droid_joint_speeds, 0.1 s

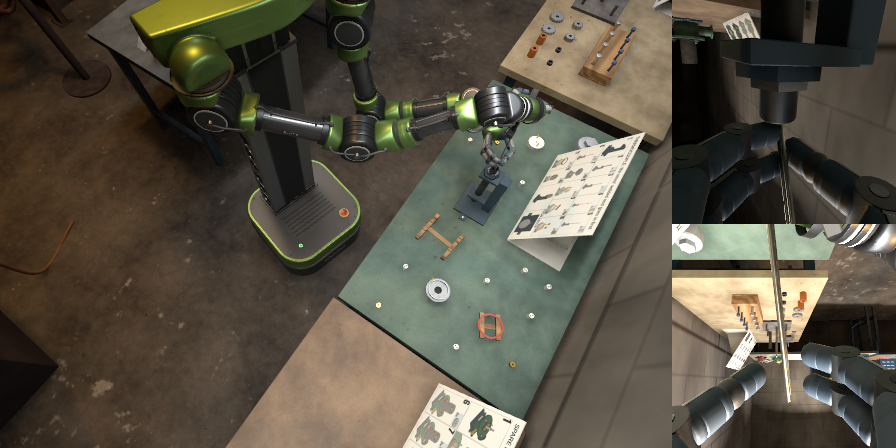R joints -47 64 58 18 -56 -132, 546 471 1165, -25 80 -54, -94 -33 -6, 24, tips 0 -21 145, 12 20 147, -12 20 147. L joints 42 6 108 70 -51 -151, 589 382 996, 70 -71 -1, 71 70 3, 0, tips 0 6 144, 12 -11 146, -12 -4 146. Torso joints 522. Base. Camera 795 -404 2042, -32 24 -92, 64 77 -2

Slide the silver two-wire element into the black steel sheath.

[-0.01, -0.06, 0.07, -0.01, 0.03, 0.00, 0.86, 0.000, 0.015, -0.005, 0.000, -0.011, -0.005, 0.000, -0.011, -0.005, 0.00, 0.00, 0.00, 0.00, 0.00, 0.00, 1.00, 0.000, 0.000, 0.000, 0.000, 0.000, 0.000, 0.000, 0.000, 0.000, 0.000, 0.000, 0.000, 0.00]
